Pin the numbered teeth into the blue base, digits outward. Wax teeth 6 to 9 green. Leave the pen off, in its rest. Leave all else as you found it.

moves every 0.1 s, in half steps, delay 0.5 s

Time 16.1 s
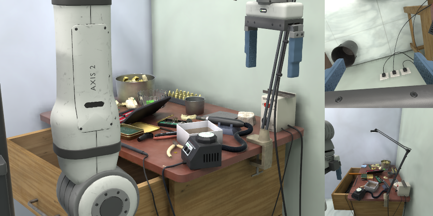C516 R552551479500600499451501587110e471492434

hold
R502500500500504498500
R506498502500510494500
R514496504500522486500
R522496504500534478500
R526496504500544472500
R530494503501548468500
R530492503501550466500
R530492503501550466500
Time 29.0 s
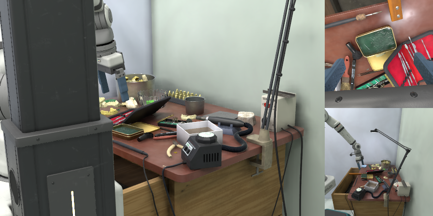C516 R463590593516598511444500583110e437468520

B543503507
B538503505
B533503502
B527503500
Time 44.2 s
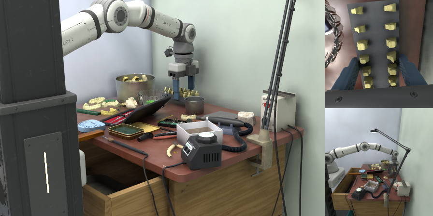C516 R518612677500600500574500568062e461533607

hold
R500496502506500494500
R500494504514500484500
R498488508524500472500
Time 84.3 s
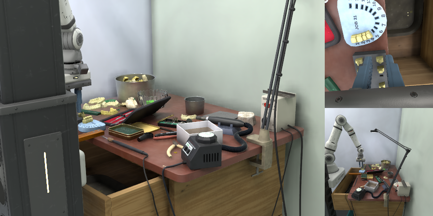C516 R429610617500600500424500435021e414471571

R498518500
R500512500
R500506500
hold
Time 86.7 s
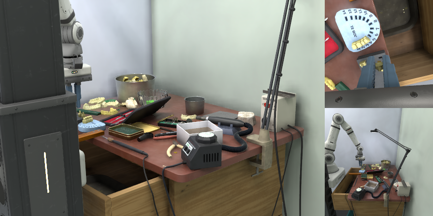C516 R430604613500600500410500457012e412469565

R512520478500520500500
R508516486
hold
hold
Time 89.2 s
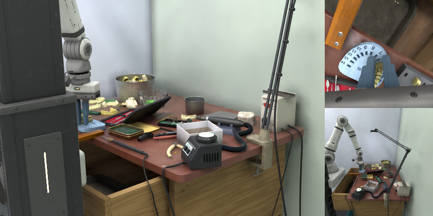C516 R437616608500600500402500522012e420473573

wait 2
R500492500
R500476500
R500462504500492500500
R498456512500476500500
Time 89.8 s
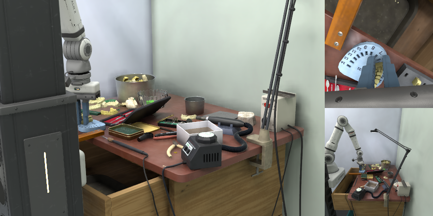C516 R437616608500600500402500522014e420473573

R498464522500456500504
R499480532500440500500
R499496536498430500500
R499500538500426500500
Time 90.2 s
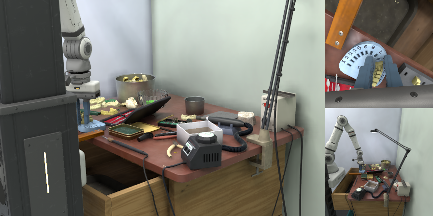C516 R437614608500600500402500522018e419472571

R499502536500426500500
R499500534500430500500
R501506530500446500500
R500512524500470500500
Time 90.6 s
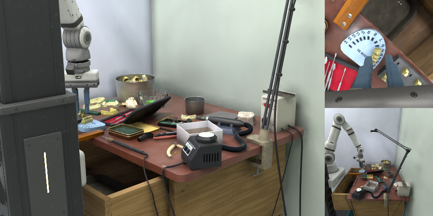C516 R436607611500600500400500495022e416470567

R500514518500488500500
hold
hold
hold
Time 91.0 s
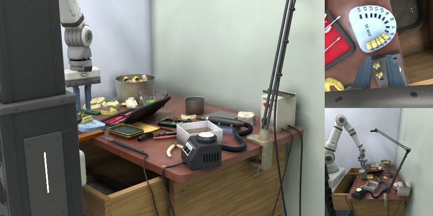C516 R436608619500600500416500446022e416472571

hold
R500508500
R500514498
R500522498
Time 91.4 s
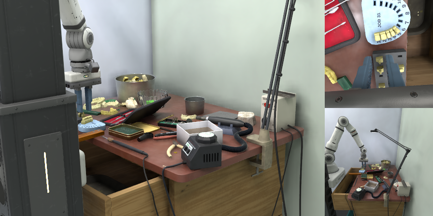C516 R436610623500600499424500435022e417474575

R500522498
R500518500
R500512500
hold
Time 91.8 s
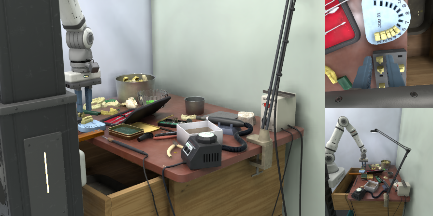C516 R436610623500600500424500435022e417474576

hold
R500500500
R500500500500500500479
hold
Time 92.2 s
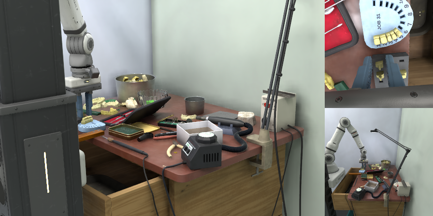C516 R436615623500600500424500435022e419476579

hold
hold
hold
hold
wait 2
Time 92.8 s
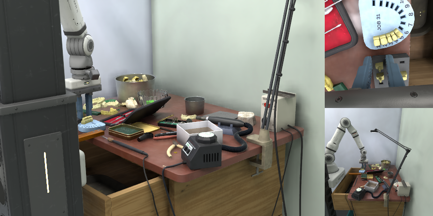C516 R436615623500600500424500435021e419476580

R500482500
R500464498500502500500
R500448486500514500500
R502446472500530500500
R503462452500552500500
R503484436500568500500
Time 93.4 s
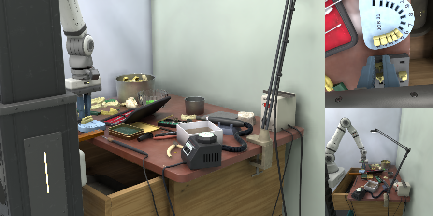C516 R436615622500600500424500435011e419476579

R503500430500572500500
R503504434500566500500
R503512448500544500500
R501520464
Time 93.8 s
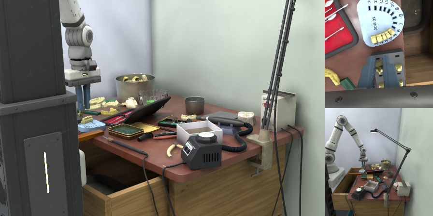C516 R436606620500600500418500443011e416472571

R500518482498504500500
R500508494
R500500500500500500500
hold
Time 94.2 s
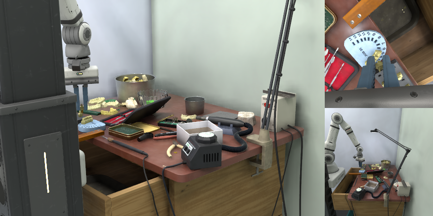C516 R437605605500600500400500491011e415468561

hold
R500510506
R500520512500498500500
R500524518
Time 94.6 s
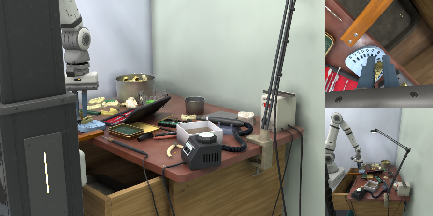C516 R437608602500600500400500495011e416468562

R498522518
R498516512
R500512506
R502506502
